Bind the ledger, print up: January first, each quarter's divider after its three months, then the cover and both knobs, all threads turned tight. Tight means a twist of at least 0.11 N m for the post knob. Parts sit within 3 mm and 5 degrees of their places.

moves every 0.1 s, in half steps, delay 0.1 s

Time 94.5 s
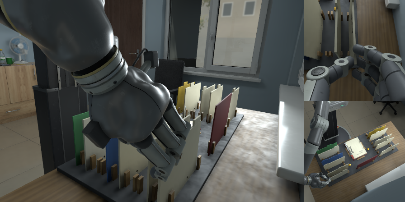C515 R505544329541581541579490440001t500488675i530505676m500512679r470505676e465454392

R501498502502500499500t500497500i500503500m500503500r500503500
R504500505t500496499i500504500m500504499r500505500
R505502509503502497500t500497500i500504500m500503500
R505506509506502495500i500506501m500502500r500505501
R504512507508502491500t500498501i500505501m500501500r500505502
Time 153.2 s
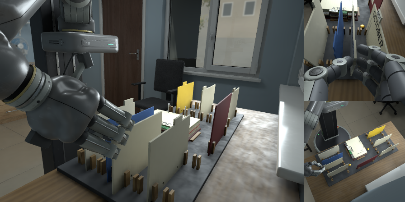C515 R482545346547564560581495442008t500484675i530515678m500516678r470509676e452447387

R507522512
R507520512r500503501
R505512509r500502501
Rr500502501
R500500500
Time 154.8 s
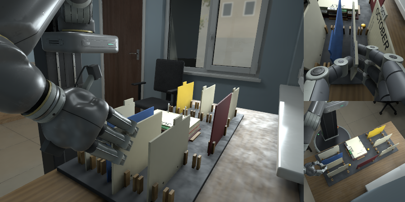C515 R483550349547564560581495442000t500488675i530510678m500510677r470509678e454448388

R500476500
R500456500e506470508
R501438502e505458509
R504432505504504499500e502454512
R506432508510508500500
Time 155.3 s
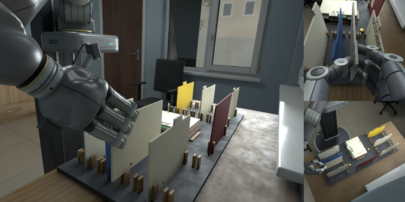C515 R484537349548564560580496440000t500488675i530510678m500510677r470509678e455438390

R513436515516514500500
R522440526523522499500
R528440537530528499500
R530442543534530500500
R529444551537532501500e515460524
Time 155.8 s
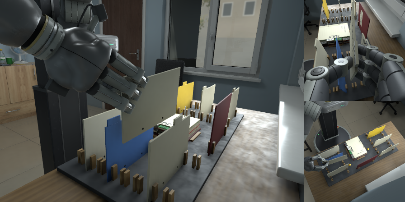C515 R490520357561551560565511425000t500488675i530510678m500510677r470509678e456426395

R526448559540534501500
R523456569541532502500
R517466577542530504500
R510482585544528506500
R506498591544526506500e523482525
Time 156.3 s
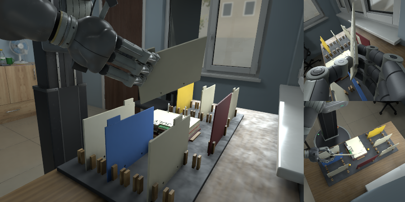C515 R496509377578532554538544419000t500488675i530510678m500510677r470509678e461414404

R501514598544526506500
R499528605545526507500
R498536608545524507500
R497544609545524507500e527534495
R498550608544526506500
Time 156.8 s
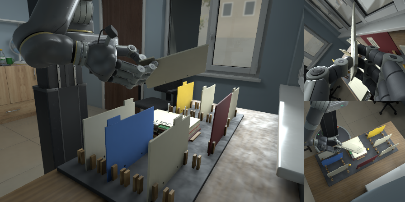C515 R496516406589517542515577437000t500488675i530510678m500510677r470509678e468417407

R500554607542528507500
R499558602542528507500
R498566598542526507500
R498574585539526507500e506616466
R497576572535524505500e500622469
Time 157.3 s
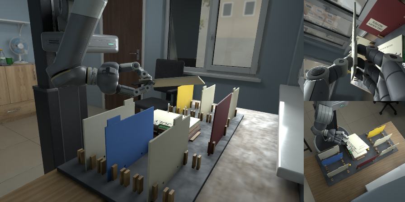C515 R497532430597510523498595468000t500488675i530510678m500510677r470509678e472433401

R496572555527518504500e494612477
R498566538519512505500e482592481
R498552523513506503500
R499536508e485538492
R500518503501500502500e496516498
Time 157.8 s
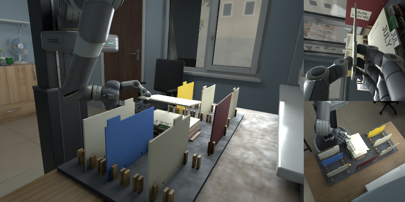C515 R496550442599509512492599488000t500488675i530510678m500510677r470509678e468463393

hold
hold
hold
R500510497497500500500
R502520493496500501500
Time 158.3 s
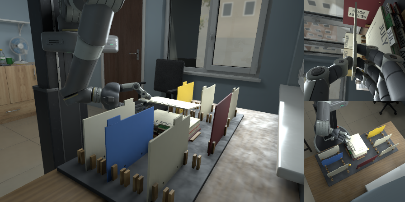C515 R496551442599510512492599488000t500488675i530510678m500510677r470509678e468464394

R503518495
R502510496
R500506500
R501506504
R498504504
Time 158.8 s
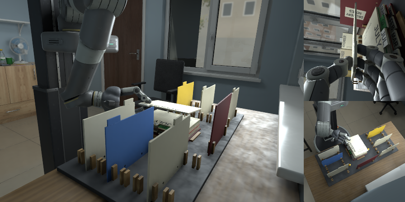C515 R497555441599510512491599487000t500488675i530510678m500510677r470509677e469466394

R495504504
R494504499
R497504497
R500502497494500502500
R500502500489500506500
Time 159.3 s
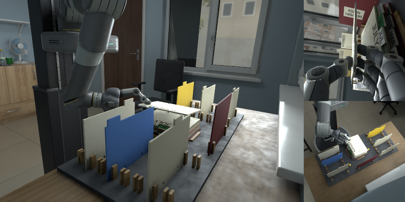C515 R496556441599511511490598485000t500488675i530510678m500510677r470509677e469467394

R501502502488500507500
R501502502489500506500
hold
R500500500498500501500
hold
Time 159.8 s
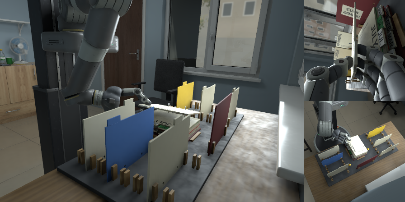C515 R496557441598517511486597479000t500488675i530510678m500510677r470509677e472465396

hold
R500500500t500514494i500492497m500493497r500493497
R500502500t500501500i500499500m500499500r500499500
R498502501t500499500i500501500m500501500r500501500
R497500500t500498500i500502500m500503500r500503500
